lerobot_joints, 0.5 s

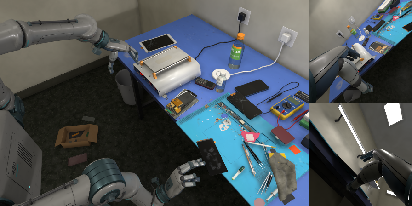R joints 94 -13 1 83 -44 137 -68, 651 -101 5, 99 -8 -13, 14 19 97, 93, tips 23 -4 124, 24 103 119, 7 105 122, -9 34 82, -21 35 76. L joints 170 -19 -32 116 67 -45 -41, 503 325 231, 0 0 -100, -99 -13 0, 93, tips 15 10 122, 21 -103 119, 4 -105 123, -13 -106 119, -28 -102 98. Torso joints 669. Camera 444 -423 797, 15 66 -74, 95 -29 -8
{"right_j1.pos": 94.5, "right_j2.pos": -12.6, "right_j3.pos": 1.5, "right_j4.pos": 82.8, "right_j5.pos": -43.8, "right_j6.pos": 137.5, "right_j7.pos": -67.6, "right_grip.pos": 100, "right_thumb_x.pos": 22.6, "right_thumb_y.pos": -3.9, "right_thumb_z.pos": 124.3, "right_index_x.pos": 23.8, "right_index_y.pos": 103.4, "right_index_z.pos": 119.0, "right_middle_x.pos": 6.5, "right_middle_y.pos": 104.8, "right_middle_z.pos": 122.4, "right_ring_x.pos": -9.3, "right_ring_y.pos": 33.6, "right_ring_z.pos": 81.7, "right_little_x.pos": -20.7, "right_little_y.pos": 34.9, "right_little_z.pos": 76.3, "left_j1.pos": 169.6, "left_j2.pos": -19.4, "left_j3.pos": -31.9, "left_j4.pos": 116.2, "left_j5.pos": 66.9, "left_j6.pos": -45.1, "left_j7.pos": -40.7, "left_grip.pos": 100, "left_thumb_x.pos": 15.0, "left_thumb_y.pos": 9.7, "left_thumb_z.pos": 122.0, "left_index_x.pos": 21.3, "left_index_y.pos": -103.4, "left_index_z.pos": 119.1, "left_middle_x.pos": 4.0, "left_middle_y.pos": -104.9, "left_middle_z.pos": 122.9, "left_ring_x.pos": -12.6, "left_ring_y.pos": -105.6, "left_ring_z.pos": 119.4, "left_little_x.pos": -28.3, "left_little_y.pos": -101.5, "left_little_z.pos": 98.4, "t1.pos": 669.0}

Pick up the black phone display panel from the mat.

{"right_j1.pos": 93.7, "right_j2.pos": -12.0, "right_j3.pos": 1.7, "right_j4.pos": 80.5, "right_j5.pos": -43.6, "right_j6.pos": 136.0, "right_j7.pos": -67.1, "right_grip.pos": 80, "right_thumb_x.pos": 15.1, "right_thumb_y.pos": 2.1, "right_thumb_z.pos": 121.9, "right_index_x.pos": 23.8, "right_index_y.pos": 92.5, "right_index_z.pos": 122.0, "right_middle_x.pos": 6.6, "right_middle_y.pos": 91.5, "right_middle_z.pos": 123.1, "right_ring_x.pos": -8.3, "right_ring_y.pos": 31.5, "right_ring_z.pos": 77.9, "right_little_x.pos": -17.9, "right_little_y.pos": 32.4, "right_little_z.pos": 70.8, "left_j1.pos": 169.6, "left_j2.pos": -19.4, "left_j3.pos": -31.9, "left_j4.pos": 116.2, "left_j5.pos": 66.9, "left_j6.pos": -45.1, "left_j7.pos": -40.7, "left_grip.pos": 100, "left_thumb_x.pos": 15.0, "left_thumb_y.pos": 9.7, "left_thumb_z.pos": 122.0, "left_index_x.pos": 21.3, "left_index_y.pos": -103.4, "left_index_z.pos": 119.1, "left_middle_x.pos": 4.0, "left_middle_y.pos": -104.9, "left_middle_z.pos": 122.9, "left_ring_x.pos": -12.6, "left_ring_y.pos": -105.6, "left_ring_z.pos": 119.4, "left_little_x.pos": -28.3, "left_little_y.pos": -101.5, "left_little_z.pos": 98.4, "t1.pos": 669.0}
